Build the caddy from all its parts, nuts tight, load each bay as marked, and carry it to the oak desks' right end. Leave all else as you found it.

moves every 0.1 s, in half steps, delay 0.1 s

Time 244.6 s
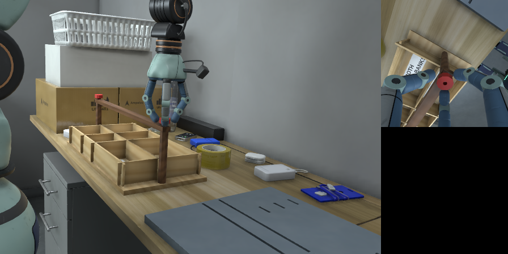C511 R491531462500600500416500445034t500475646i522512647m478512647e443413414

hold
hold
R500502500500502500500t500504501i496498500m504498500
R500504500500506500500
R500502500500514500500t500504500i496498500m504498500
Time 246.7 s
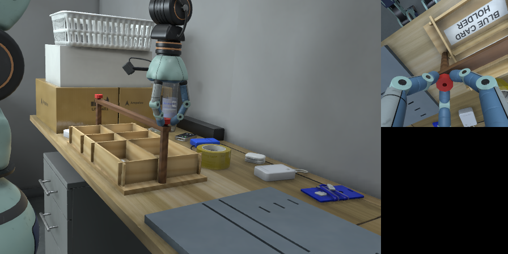C511 R491532462500600500562500578020t500483646i517508646m484509646e444413415

R500498500500612502500
R500498500500610500500
R500498500500610500500
R500498500500610500500
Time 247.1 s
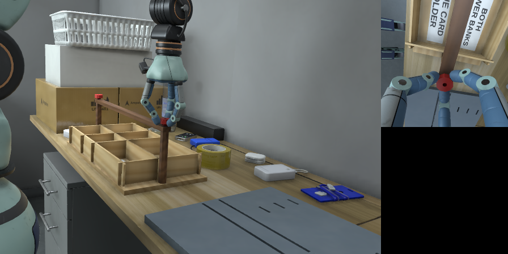C511 R491532462500600500600500507020t500483646i517508646m484509646e444413415

R502498500500610500500
R500498500500610500500
R500498500500612500500
R500498500500610500500
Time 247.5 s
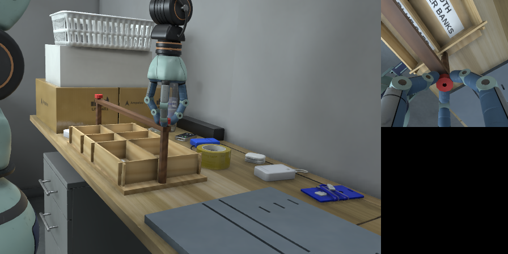C511 R491532462500600500573500432020t500483646i517508646m484509646e444413415

R500498498500610500500
R500498498500610500500
R500498498500612500500
R500498500500610500500
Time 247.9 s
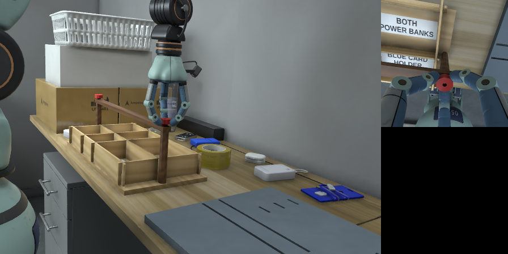C511 R491532462500600500489500401020t500482646i517508646m484509646e444413415

R500498500500604500500
R500498500500566500500
hold
Rt500509496i486496494m512493494
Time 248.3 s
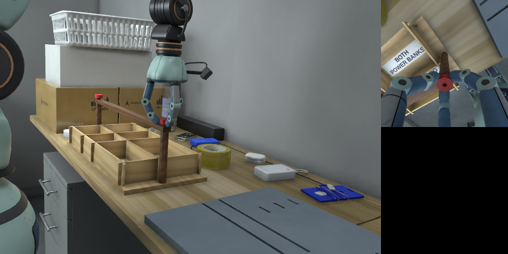C511 R491532462500600501443500418020t500483646i517508646m484509646e444413415

Rt500507496i489498495m510494495
hold
Ri489497495
R498496498t500507497
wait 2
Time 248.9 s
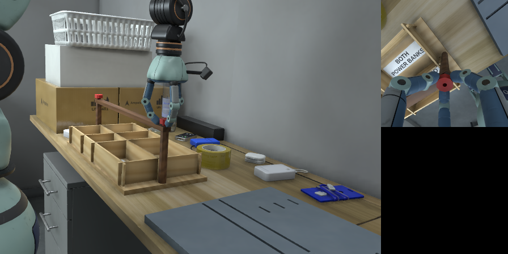C511 R491532462500600500444500417021t500482646i517509646m484509646e444413415

hold
R500494500500494500500t500504499i494498498m505497498
R500494500500482500500t500500499i499500500m501500500
R500494500500448500500t500498500i502501500m498501500
